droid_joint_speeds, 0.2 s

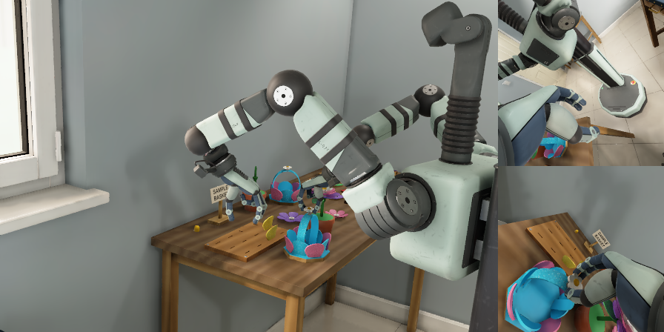R joints 128 23 51 114 44 16 -19, 523 -82 145, 6 0 -100, 97 25 6, 25, tips 13 19 104, 20 56 105, 5 57 105, -9 36 47. L joints 145 19 -21 89 -69 -81 -97, 397 295 230, 0 0 -100, 72 70 0, 42, tips 13 -12 104, 20 -67 105, 6 -67 105, -8 -34 55. Torso joints 695. Base. Camera -479 1096 653, 71 -66 -24, -67 -74 5

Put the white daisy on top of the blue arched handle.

[0.07, 0.05, 0.12, 0.00, 0.13, -0.11, -0.01, 0.88, -0.006, -0.001, 0.002, 0.000, 0.000, 0.000, 0.001, -0.006, 0.001, 0.000, 0.000, 0.000, 0.00, -0.02, -0.03, 0.02, -0.01, 0.03, -0.02, 0.47, 0.000, 0.000, 0.000, 0.000, 0.000, 0.000, 0.000, 0.000, 0.000, 0.000, 0.000, 0.000, 0.005, 0.000, 0.000, 0.00]
